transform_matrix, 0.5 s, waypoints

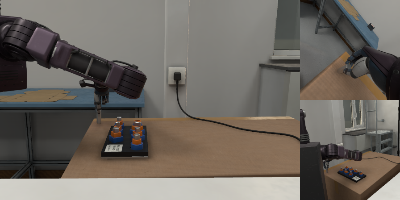R 437 -47 61, 0 0 -100, 63 78 0, 12, tips 13 27 104, 20 50 105, 5 51 106, -8 34 53, -17 33 48. Base. Camera -335 -892 321, 79 58 -19, 59 -80 1
matrix: -0.778 0.628 0.000 0.437 0.628 0.778 0.001 -0.047 0.001 0.001 -1.000 0.061; gripper: 0.012; thumb: 0.013 0.027 0.104; index: 0.020 0.050 0.105; middle: 0.005 0.051 0.106; ring: -0.008 0.034 0.053; little: -0.017 0.033 0.048
base: 0.000 0.000 0.000

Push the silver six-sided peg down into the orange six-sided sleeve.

matrix: -0.837 0.547 0.000 0.438 0.547 0.837 0.002 -0.097 0.001 0.002 -1.000 0.138; gripper: 0.000; thumb: 0.012 0.032 0.103; index: 0.020 0.048 0.104; middle: 0.005 0.047 0.104; ring: -0.008 0.035 0.050; little: -0.017 0.034 0.046
